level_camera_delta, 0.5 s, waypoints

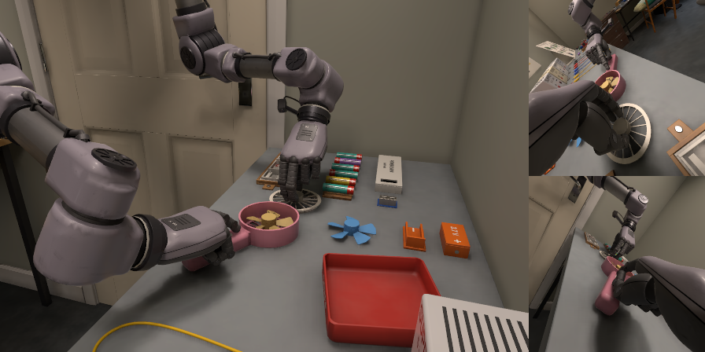R -79 335 475, 29 89 35, 63 -45 63, 0, tips 32 80 91, 26 110 121, 5 41 64, -11 38 58, -27 36 54. L 58 315 679, 0 100 0, 41 0 91, 31, tips 15 -21 124, 22 -67 126, 5 -67 125, -12 -43 55, -28 -40 51. Base. Camera 343, 0 38 92, 100 0 0

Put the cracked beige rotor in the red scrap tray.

R499508500499500500500t500490511i500498500m500500500r500500500l500500500 L478457451500501500519t500506500i501488500m500488500r500502510l500502508 B500500500
